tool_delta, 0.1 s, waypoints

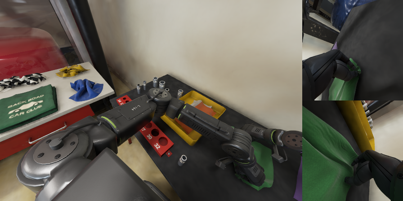R 487 507 256, 27 94 22, -62 0 78, 23, tips 11 16 104, 12 66 105, 5 36 62, -8 34 55, -18 33 49. L 359 495 85, 20 97 17, -63 0 78, 0, tips 11 -31 104, 14 -44 104, 6 -38 53, -9 -36 47, -18 -35 42. Base. Head 36 44. Camera 519, 0 69 72, 100 0 0

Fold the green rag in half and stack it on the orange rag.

R501499505499500499477t502519496i502481497m500500496r500500496l501500497 L499500501500501501501t502488496i502512495m500500500r501501500l500500500 B500500500
